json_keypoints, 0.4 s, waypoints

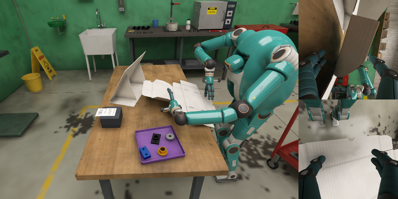R 261 -33 817, 2 38 -92, 6 92 38, 115, tips 0 -67 146, 12 65 147, -12 66 146. L 574 104 891, 17 -98 -8, 1 -8 100, 110, tips 0 64 145, 12 -63 147, -12 -63 147. Base. Camera 711 1049 1495, -1 -84 -54, -100 2 -2
{"right": {"points": [258.0, -78.7, 927.5, 256.6, -95.2, 790.9, 264.9, 29.2, 842.4], "thumb": [0.0, -66.7, 145.6], "index": [11.5, 64.9, 146.8], "middle": [-11.5, 65.8, 146.3]}, "left": {"points": [553.9, 222.0, 900.6, 575.0, 99.1, 956.0, 573.1, 109.1, 826.4], "thumb": [0.0, 64.0, 145.5], "index": [11.5, -63.1, 146.6], "middle": [-11.5, -63.1, 146.5]}, "base": [0.0, 0.0, 0.000]}

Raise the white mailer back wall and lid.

{"right": {"points": [268.9, -70.3, 976.3, 266.7, -95.8, 841.0, 275.3, 31.9, 884.3], "thumb": [0.0, -66.9, 145.6], "index": [11.5, 65.3, 146.7], "middle": [-11.5, 65.7, 146.3]}, "left": {"points": [558.0, 195.1, 896.2, 579.4, 72.1, 951.6, 577.5, 82.3, 821.7], "thumb": [0.0, 64.2, 145.4], "index": [11.5, -63.4, 146.6], "middle": [-11.5, -63.4, 146.6]}, "base": [0.1, 0.2, 0.000]}
